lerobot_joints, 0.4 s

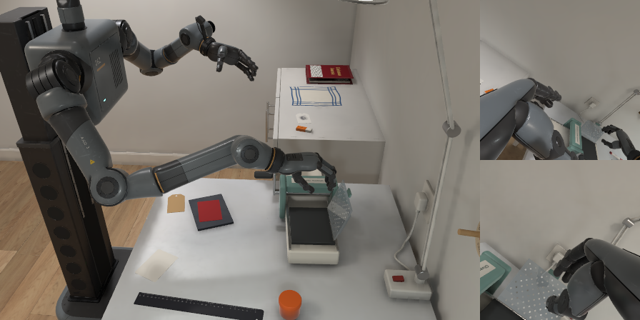R joints 25 27 -16 89 13 -40 22, 743 -241 944, 49 7 -87, 86 10 49, 32, tips 16 22 124, 26 70 125, 6 71 125, -15 71 121. L joints 1 52 9 134 -121 54 -88, 494 123 1123, 34 -88 -34, -89 -41 17, 96, tips 17 13 122, 29 -106 124, 6 -107 125, -18 -107 121. Torso joints 659. Camera 642 -1145 1574, -10 84 -53, 99 10 -2
{"right_j1.pos": 25.0, "right_j2.pos": 27.0, "right_j3.pos": -16.0, "right_j4.pos": 88.7, "right_j5.pos": 13.1, "right_j6.pos": -40.4, "right_j7.pos": 22.2, "right_grip.pos": 33, "right_thumb_x.pos": 16.5, "right_thumb_y.pos": 22.5, "right_thumb_z.pos": 123.7, "right_index_x.pos": 25.6, "right_index_y.pos": 70.4, "right_index_z.pos": 125.0, "right_middle_x.pos": 5.6, "right_middle_y.pos": 71.0, "right_middle_z.pos": 124.7, "right_ring_x.pos": -14.7, "right_ring_y.pos": 71.0, "right_ring_z.pos": 120.9, "left_j1.pos": 1.3, "left_j2.pos": 52.0, "left_j3.pos": 8.6, "left_j4.pos": 134.2, "left_j5.pos": -120.6, "left_j6.pos": 54.5, "left_j7.pos": -88.0, "left_grip.pos": 100, "left_thumb_x.pos": 16.8, "left_thumb_y.pos": 12.6, "left_thumb_z.pos": 122.0, "left_index_x.pos": 29.1, "left_index_y.pos": -105.9, "left_index_z.pos": 123.5, "left_middle_x.pos": 5.6, "left_middle_y.pos": -106.9, "left_middle_z.pos": 124.6, "left_ring_x.pos": -18.0, "left_ring_y.pos": -107.0, "left_ring_z.pos": 121.0, "t1.pos": 659.1}

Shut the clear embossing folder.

{"right_j1.pos": 38.8, "right_j2.pos": 23.5, "right_j3.pos": -18.9, "right_j4.pos": 65.0, "right_j5.pos": 16.9, "right_j6.pos": -33.1, "right_j7.pos": 18.9, "right_grip.pos": 33, "right_thumb_x.pos": 16.5, "right_thumb_y.pos": 21.9, "right_thumb_z.pos": 123.6, "right_index_x.pos": 25.2, "right_index_y.pos": 70.6, "right_index_z.pos": 125.0, "right_middle_x.pos": 5.6, "right_middle_y.pos": 70.7, "right_middle_z.pos": 125.0, "right_ring_x.pos": -15.1, "right_ring_y.pos": 71.5, "right_ring_z.pos": 120.9, "left_j1.pos": 1.3, "left_j2.pos": 52.0, "left_j3.pos": 8.6, "left_j4.pos": 134.3, "left_j5.pos": -120.6, "left_j6.pos": 54.5, "left_j7.pos": -88.0, "left_grip.pos": 100, "left_thumb_x.pos": 16.8, "left_thumb_y.pos": 12.6, "left_thumb_z.pos": 122.0, "left_index_x.pos": 29.1, "left_index_y.pos": -105.9, "left_index_z.pos": 123.5, "left_middle_x.pos": 5.6, "left_middle_y.pos": -106.9, "left_middle_z.pos": 124.6, "left_ring_x.pos": -18.0, "left_ring_y.pos": -107.0, "left_ring_z.pos": 121.0, "t1.pos": 659.0}
